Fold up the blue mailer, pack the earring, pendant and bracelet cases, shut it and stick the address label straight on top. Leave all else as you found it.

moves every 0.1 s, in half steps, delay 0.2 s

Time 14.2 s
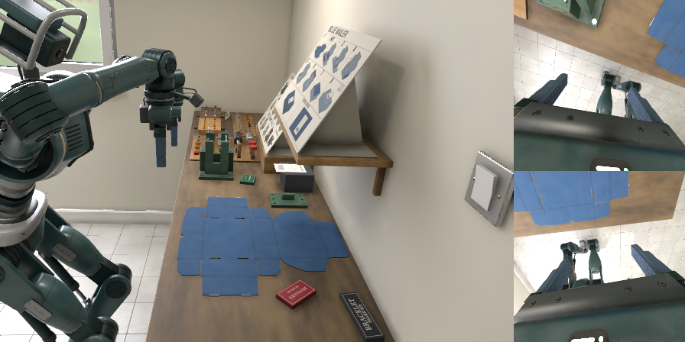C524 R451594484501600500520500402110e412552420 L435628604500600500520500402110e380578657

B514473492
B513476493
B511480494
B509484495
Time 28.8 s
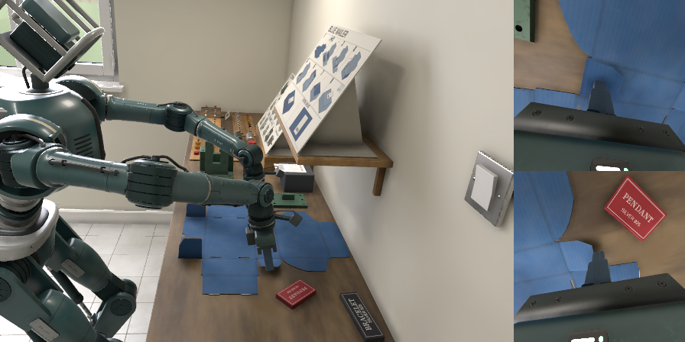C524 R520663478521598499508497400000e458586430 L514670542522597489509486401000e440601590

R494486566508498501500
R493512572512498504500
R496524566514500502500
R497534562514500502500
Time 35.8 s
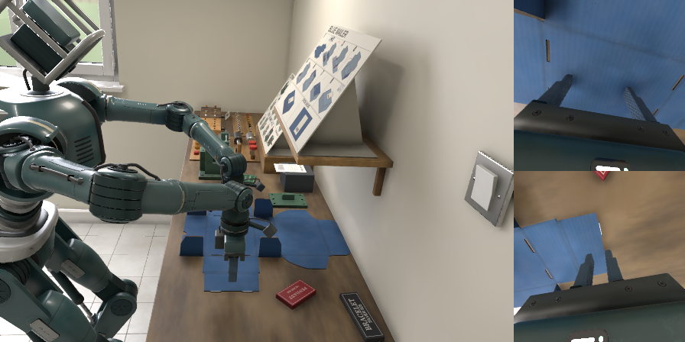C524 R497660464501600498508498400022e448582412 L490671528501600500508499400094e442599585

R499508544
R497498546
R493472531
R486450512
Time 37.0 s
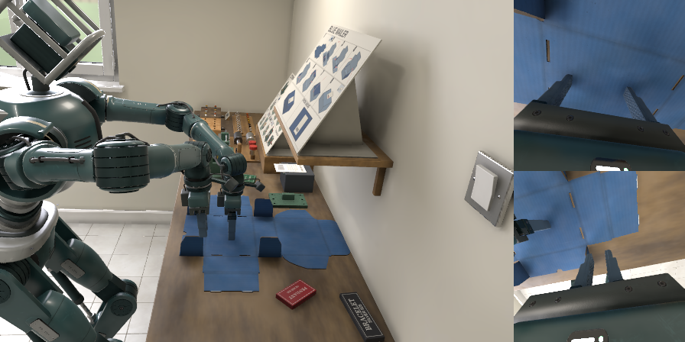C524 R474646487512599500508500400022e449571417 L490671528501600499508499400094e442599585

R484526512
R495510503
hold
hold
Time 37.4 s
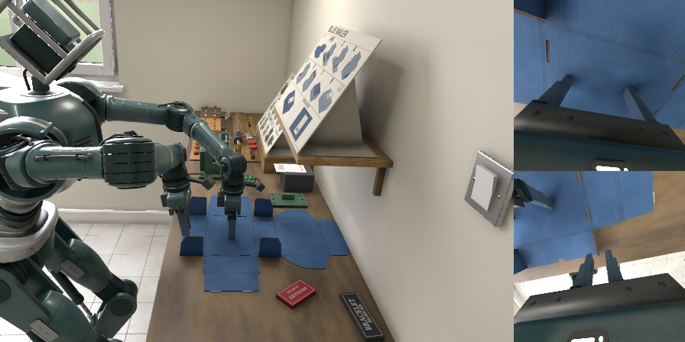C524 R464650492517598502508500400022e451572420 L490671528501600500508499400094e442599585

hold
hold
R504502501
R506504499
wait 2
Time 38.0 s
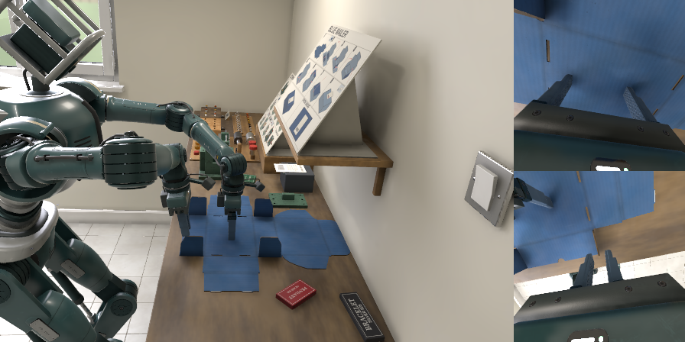C524 R464650492517599502508500400022e451572420 L490671528501600499508499400094e442599585

hold
R506530499500500500496 L500520500
R512554500500500500478 L500524500
R509544505
R507514509500500502500
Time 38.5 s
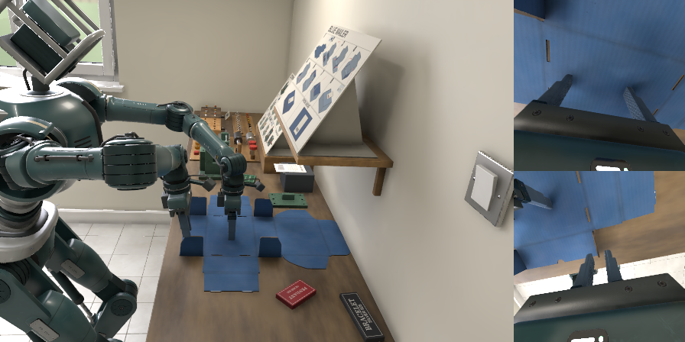C524 R465652492517598502508500400018e451573420 L490671528501600499508499400094e442599585

R519498507499500508500
R536492501496500516500e504494511
R557492500495500521500e508498517 L500526502
R568494504496500524500e512506526
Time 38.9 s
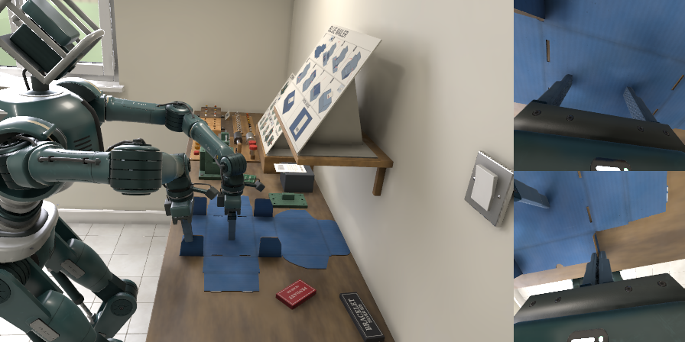C524 R466657494514599502508501400002e453576422 L490671528501600500509499400094e442599585

R574504505496502526500
R578520506496504524500
R572536505496504524500
R562546503496504524500
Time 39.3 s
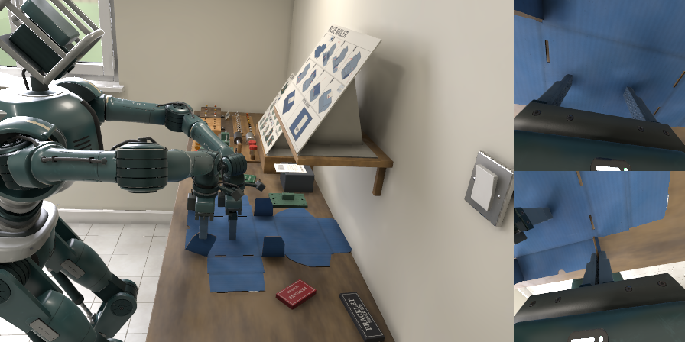C524 R477654495494600500510500401003e456577427 L491671528502600500509499400094e442599584

R546550503497504522500
R532546501496502514515
R516536500497500506500
hold
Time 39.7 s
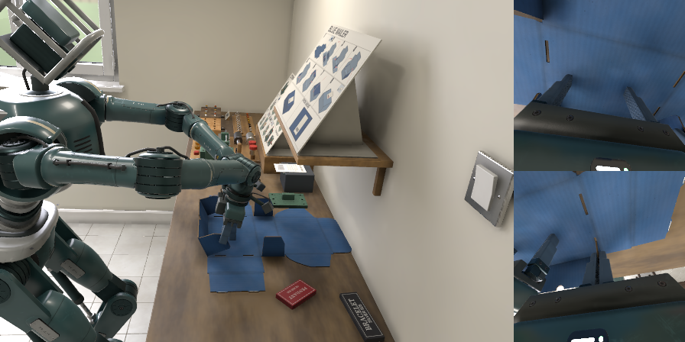C524 R489659496475597499508501400003e460585438 L491671528502600500509499400094e442599584

hold
R504494501
R506472499501500496500
R511446496501500490500
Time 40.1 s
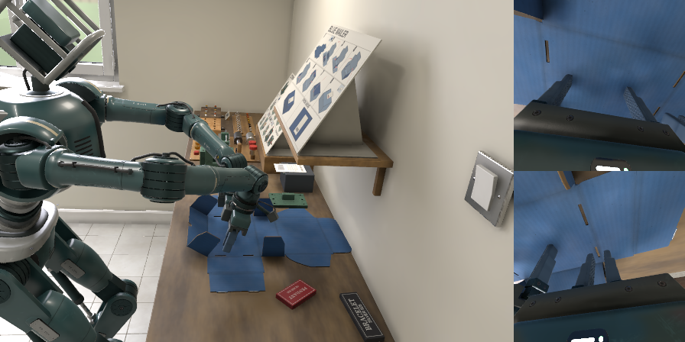C524 R490663496472596498509500400018e461588441 L491671528502600500509499400094e442599585

R515432478500500488500
R517434456500500488482
R519464428502500488500
R520496408502500488500e471486425
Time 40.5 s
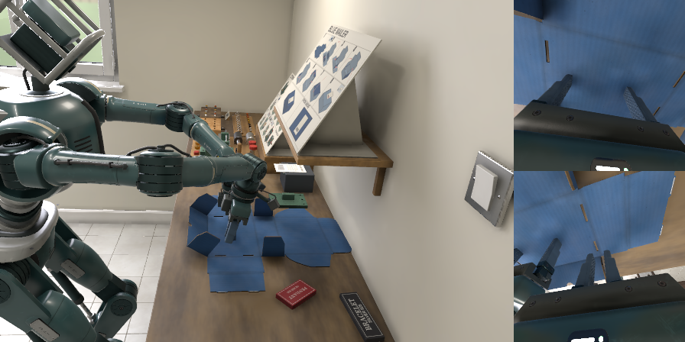C524 R492653494478598498508500400018e459582437 L491671528502600499509499400094e442599585

R519518398501500490500e467496424
R517522399502500488500
R515532399500500488500
R512542407500500488500
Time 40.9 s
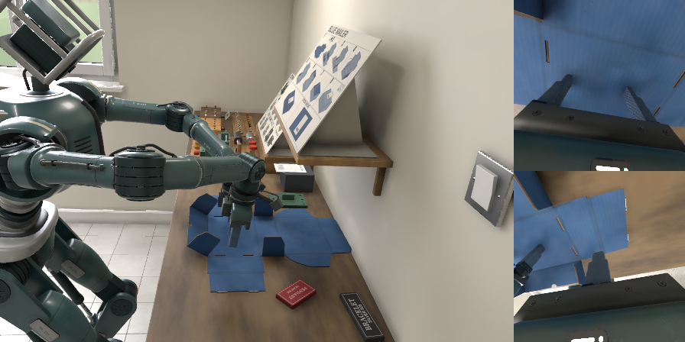C524 R496650476487599499508500400000e453579422 L491671528502600499509499400094e442599585

R507550440501500490500
R504550470501500490500
R501532492499500492500
hold
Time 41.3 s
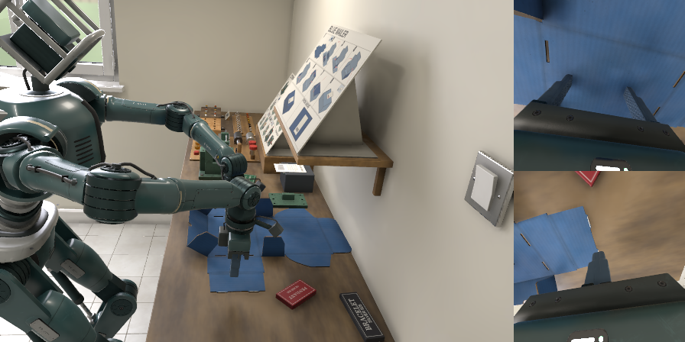C524 R498658457496600500508501400000e446583408 L491671528502600500509499400094e442599585

R502502500500500500500
hold
hold
hold
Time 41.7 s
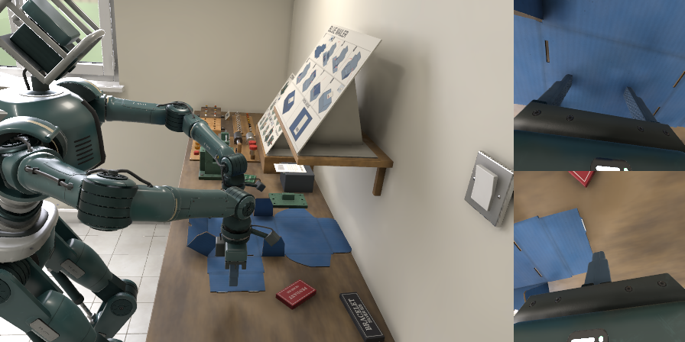C524 R498661456500600500508500400000e445584407 L491671528502600500509499400094e442599585

R518526503 L497506506
R529550506 L499492510
R521550505 L500490516
R506532503e510508514 L497496518
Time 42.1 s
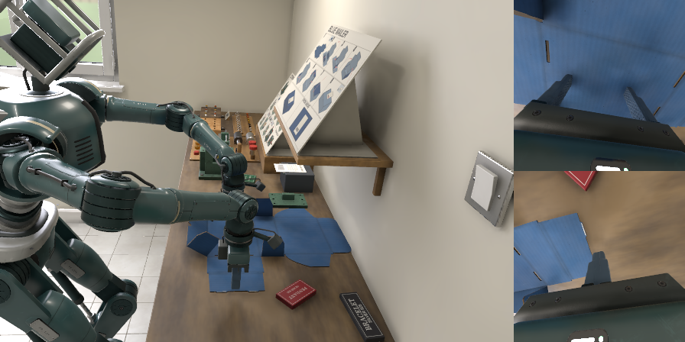C524 R500665456500600500508500400000e446585408 L491671529501600500509500400095e442599585

R500522502 L496516514
R499516504 L499532506
R499512510 L502528502
R497510518
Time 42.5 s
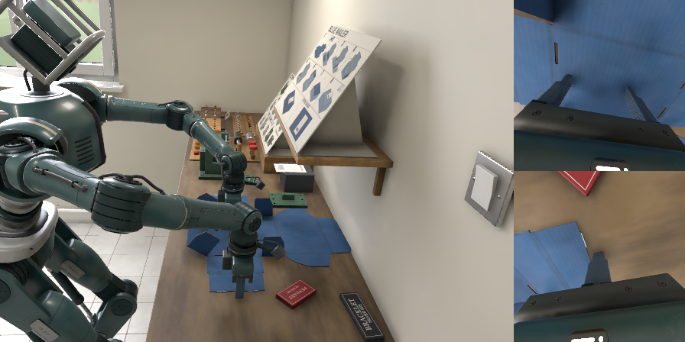C524 R502671457500600500508500400000e449588411 L490671532501600499509499400095e441599588

R497510518
hold
R500510510
hold
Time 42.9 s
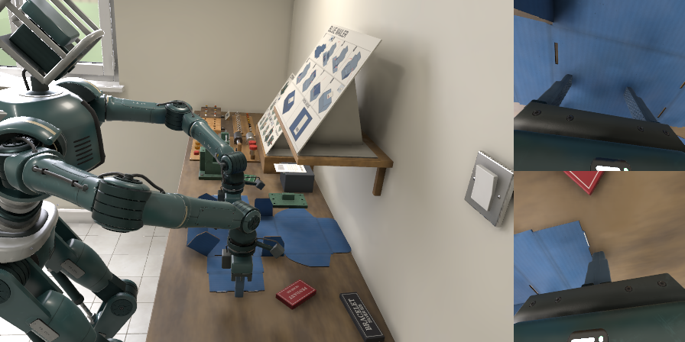C524 R502671458501600499508499400000e449588412 L490671532501600500509499400095e441599588

hold
R498508514
R497506518
R498504516
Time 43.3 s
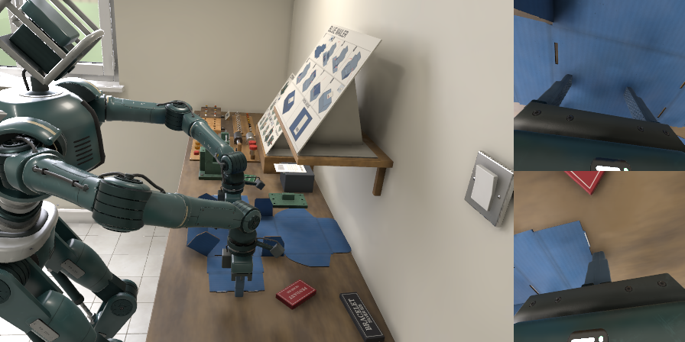C524 R502671458501600499508499400000e449588412 L490671532501600500509499400095e441599588

R498500516
R498492516
R497484518
R499472520 L500528500
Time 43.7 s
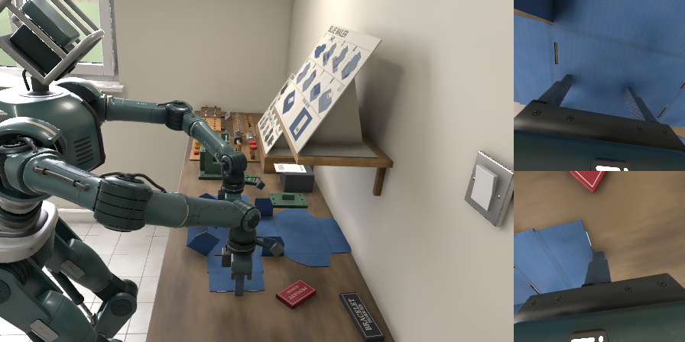C524 R501671459500600499508499400000e450588413 L490671532501600500508499400094e441599588

R498464524
R498474524
hold
R500502514
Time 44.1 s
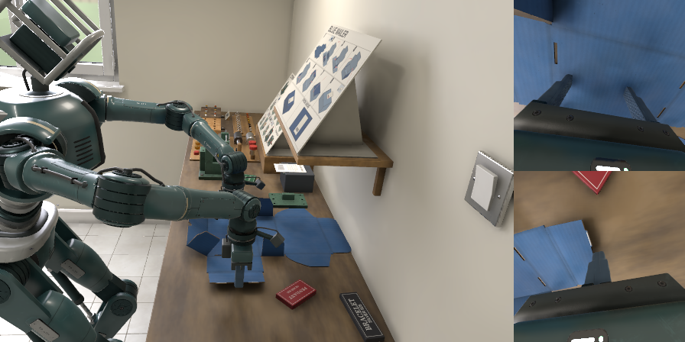C524 R501664460501600498508498400000e449585413 L490671532501600500508499400094e441599588

hold
R500500516
R499488522
R497476532
R496472540
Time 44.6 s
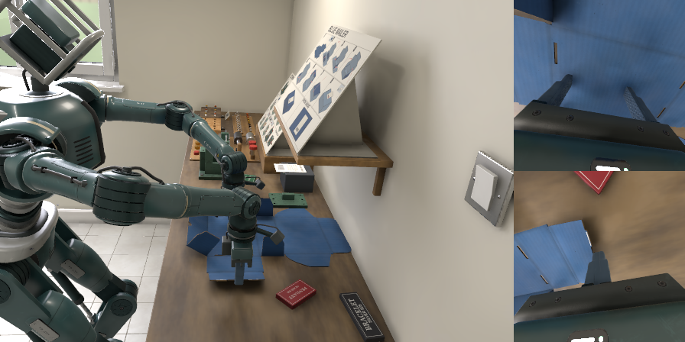C524 R501664461500600498508498400000e449585413 L490671532501600500508499400094e441599588

R495476546
R495496546
R495516544
R497518546
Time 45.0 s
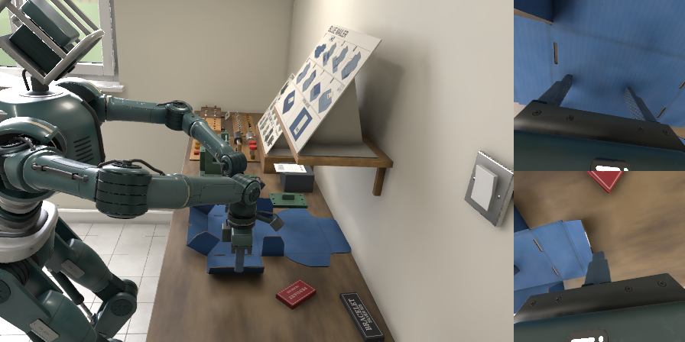C524 R500657466501600499508499400000e450582415 L490671532501600500508499400094e441599588

R499500546502500500522e516492531
R503474533
R511452520500500498500
R530446529501500490500
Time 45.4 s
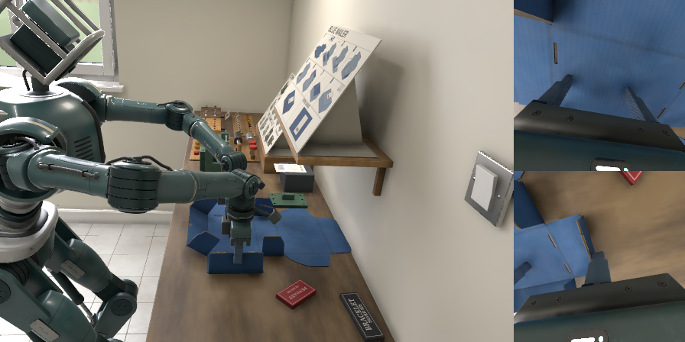C524 R499658476500600500508500400000e453582420 L490671532501600500508499400094e441599588

R549450550503498482500
R561466568501498478500
R566484573502498476500
R571508563502498476500
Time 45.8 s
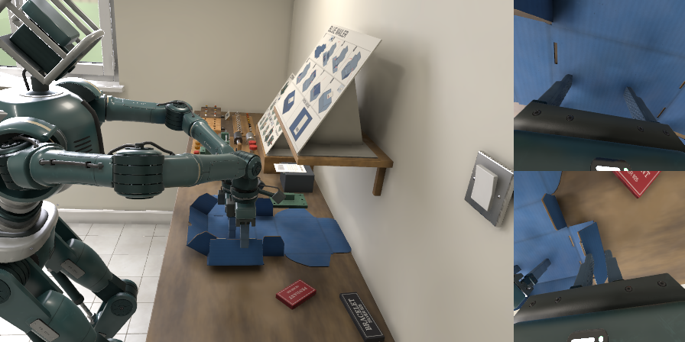C524 R504647483507600501509500400022e454577425 L490671532501600500508499400094e441599588

R577526552504498476500
R568536534503498480500
R552534520502498486500
R529522506501500492500
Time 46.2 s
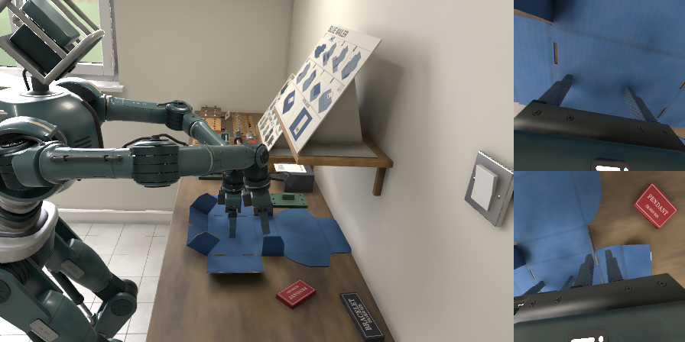C524 R518647496524597502511500401022e459579438 L490671532501600500508499400094e441599587

hold
hold
hold
hold
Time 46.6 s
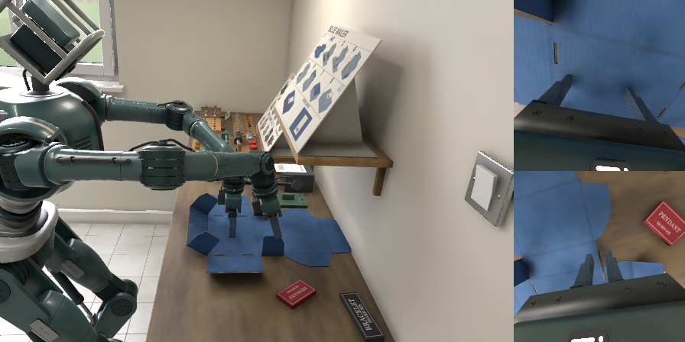C524 R525651499530595504511500401022e460582442 L490671532501600500508499400094e441599588

hold
hold
R504504501
hold
R504506501
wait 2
R512530500500498500496
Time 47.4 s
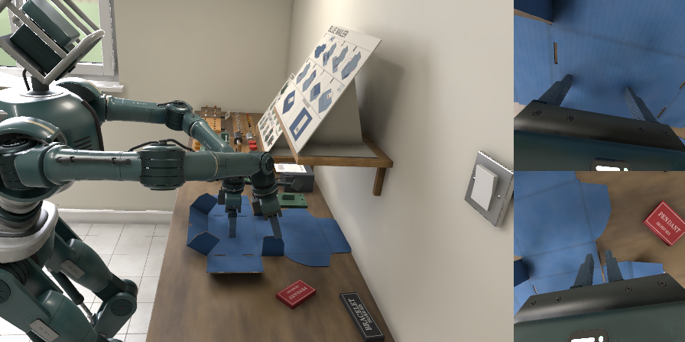C524 R525651499530595504511500401022e460582442 L490671532501600500508499400094e441599588

R520554499500498500478
R516546502
R505516507
R486494502500500502500
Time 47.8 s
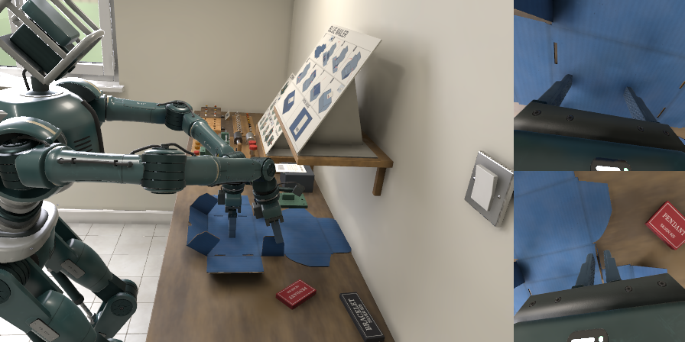C524 R527657499531595504512500401013e461586443 L490671532501600500508499400094e441599588

R469486491497502506500e495474481
R445484490497500510500
R429488491496498512500
R423504490496498514500 L501528504
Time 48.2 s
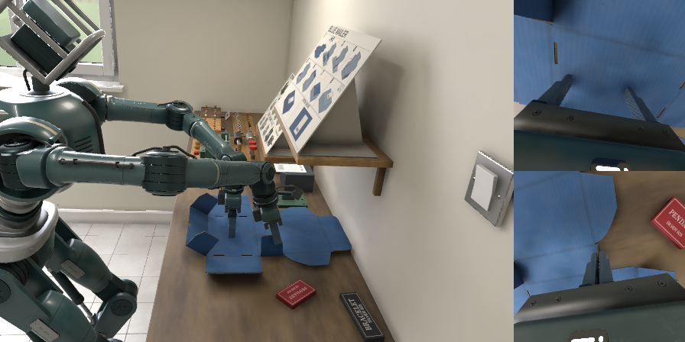C524 R525657499530595504511501401003e461585442 L490671531501600499507499400094e441599587

R420522494495496518500
R422544492495496519500
R428558491495496519500
R444564494495496518500
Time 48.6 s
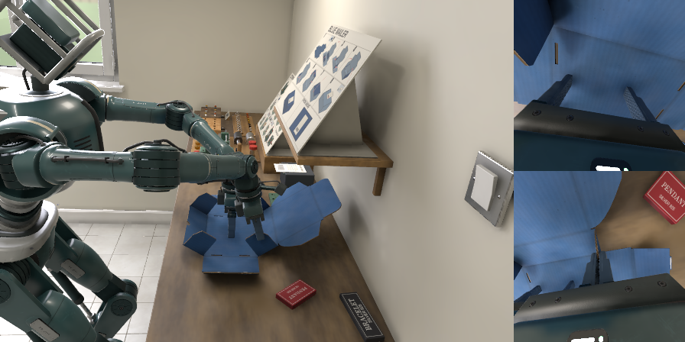C524 R512655498527596504510501400003e459580435 L490671531501600499507499400094e441599587

R462562494
R480552497496498512500
R492538497
hold
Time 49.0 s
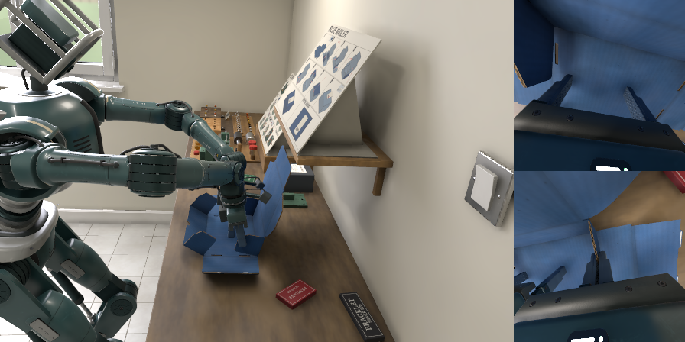C524 R501661497521598503511500401003e458582432 L490671531502600499507499400094e441599587

hold
hold
L497506506500496502482
L495484507500490502500
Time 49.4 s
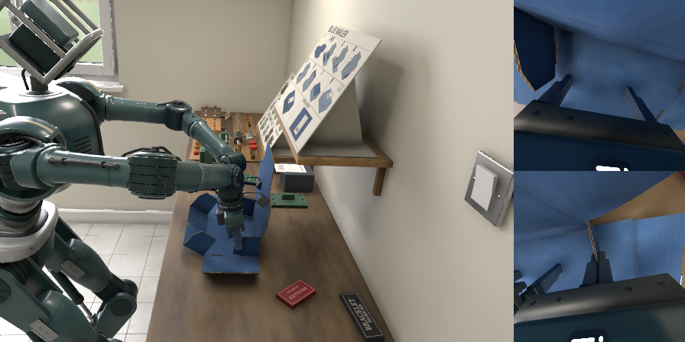C524 R499663497519598502511500401002e458583433 L490671531502600499507499400094e441599587

L491454507500466502500
L487428504500440500500
L482424509500424500500
L477432519500420502500
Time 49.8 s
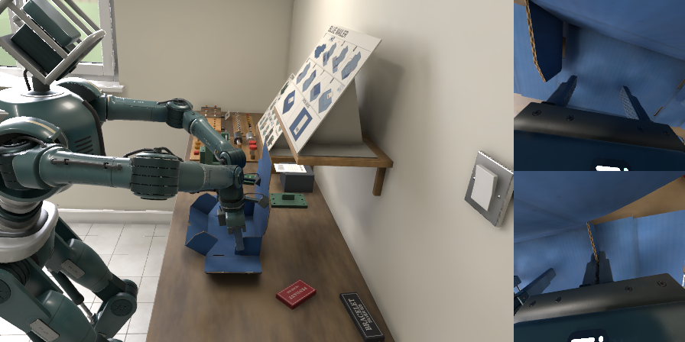C524 R500663497519598502512500401002e458583433 L489667533501600500517499402076e441597590

L469442530500418502500
L462450537500420502500
L455458544500420502500
L455470546502420502500
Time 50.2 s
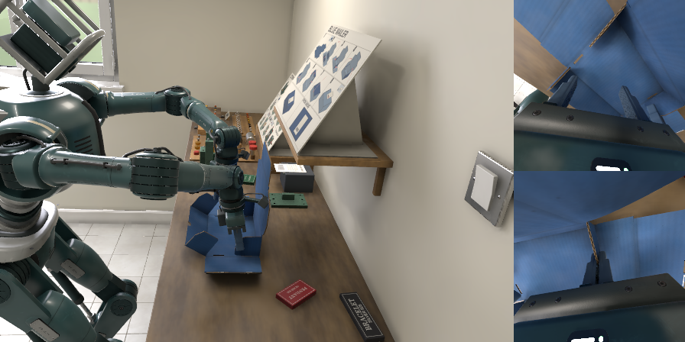C524 R500664497519598502512500401002e458583433 L483652537501600499568499427076e438588598

L457498544502418502500
L462526535502424502500
L474542522500442502500
L490542511500464500500
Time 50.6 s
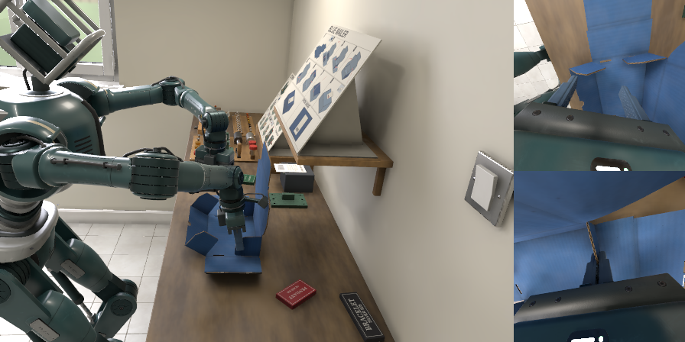C524 R500664497519598502512500401002e458583433 L474646546501600500597499477076e432584609

L506536503e503506496
Re501502504 L516528502e508506489
L528510500500500500500
L536498501
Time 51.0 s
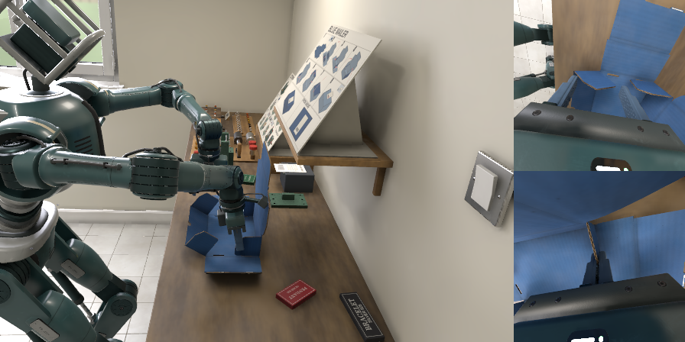C524 R500664497519598502512500401002e458583433 L471654549500600500600500507076e430587613

L540494502
L542498502
L544506503
L542512502
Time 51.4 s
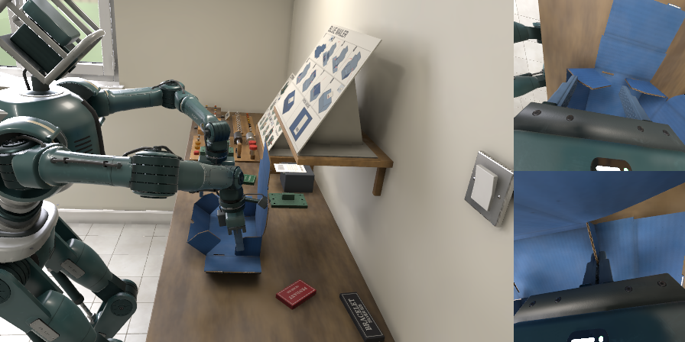C524 R500664497519598502512500401002e458582433 L477654549500600500600500507077e432587610

L542518504
L538522504
L526524504
L510524501
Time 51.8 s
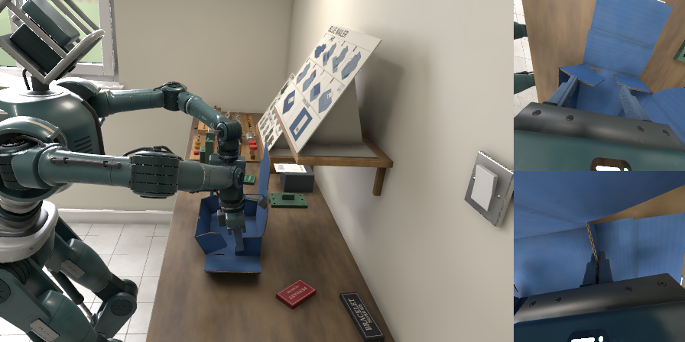C524 R500664497519598502512500401002e458583433 L485653550499600499600501507077e434588605

L502524502
hold
hold
hold
